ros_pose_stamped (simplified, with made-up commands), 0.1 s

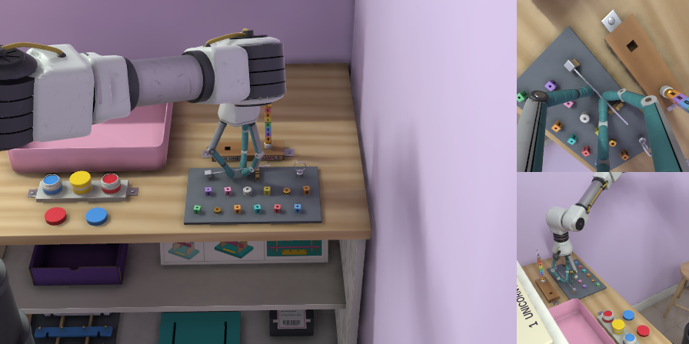R 606 -91 27, 0 -1 -100, 85 -52 0, 10, tips 0 -23 200, 4 3 199, -4 3 200. Base. Camera -436 -1002 1231, 58 48 -66, 63 -78 -2
pose: {position: {x: 0.6063, y: -0.0908, z: 0.0272}, orientation: {x: 0.873, y: 0.488, z: -0.001, w: 0.002}}
gripper: {position: 0.0098}
thumb: {thumb_x: 0.0000, thumb_y: -0.0232, thumb_z: 0.1995}
index: {index_x: 0.0044, index_y: 0.0027, index_z: 0.1993}
middle: {middle_x: -0.0045, middle_y: 0.0033, middle_z: 0.1997}
base: {forward: 0.0000, left: 0.0000, turn_left: 0.000}

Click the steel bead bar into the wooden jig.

pose: {position: {x: 0.6002, y: -0.0833, z: 0.0549}, orientation: {x: 0.873, y: 0.488, z: -0.001, w: 0.002}}
gripper: {position: 0.0064}
thumb: {thumb_x: 0.0000, thumb_y: -0.0229, thumb_z: 0.1996}
index: {index_x: 0.0005, index_y: 0.0014, index_z: 0.1980}
middle: {middle_x: -0.0005, middle_y: 0.0039, middle_z: 0.1982}
base: {forward: 0.0001, left: 0.0002, turn_left: 0.000}
